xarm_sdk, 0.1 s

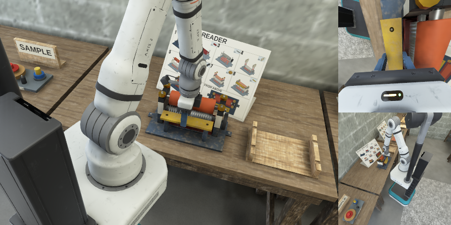R 391 -28 98, 0 0 -100, 95 31 0, 43. Base. Camera -274 -363 794, 63 39 -67, 56 -82 6
arm.set_servo_cartesian([390.6, -28.0, 98.3, 179.9, -0.2, 108.0])
arm.set_gripper_position(333)
base.move(0.0, 0.0, 0.0)

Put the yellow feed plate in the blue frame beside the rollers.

arm.set_servo_cartesian([390.7, -27.9, 94.9, 179.9, -0.2, 108.0])
arm.set_gripper_position(246)
base.move(0.1, 0.0, 0.0)
